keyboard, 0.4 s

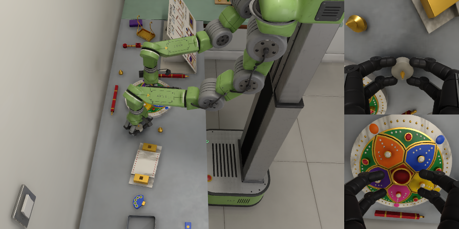R -103 1205 990, -5 100 -1, 12 -1 -99, 56, tips 19 -35 136, 18 37 137, -18 37 137, -18 -36 137. L -153 1251 805, -2 100 3, -73 1 -68, 20, tips 18 19 130, 18 -16 130, -18 -14 130, -18 17 131. Base. Camera 1269, 0 82 58, 100 0 0

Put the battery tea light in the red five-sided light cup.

R> d72 r54 w11 z15 thumb 0 -4 4 index 0 3 2 middle 0 2 2 ring 0 -4 3 L> d14 r30 w63 k1 e3 x15
